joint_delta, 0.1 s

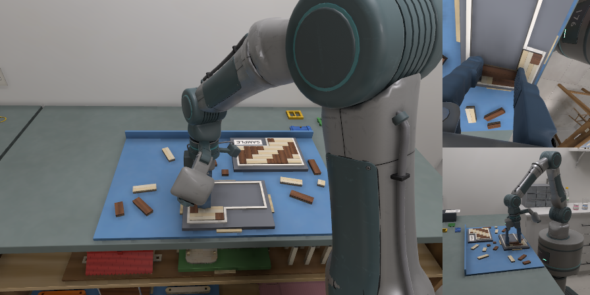R joints -13 17 115 5 57 -66, 441 115 45, -17 4 -98, -95 25 18, 60. Torso joints 29. Base. Camera -37 245 597, 75 -26 -61, -30 -95 4

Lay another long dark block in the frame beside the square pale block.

R500500498499502500504 B500500500
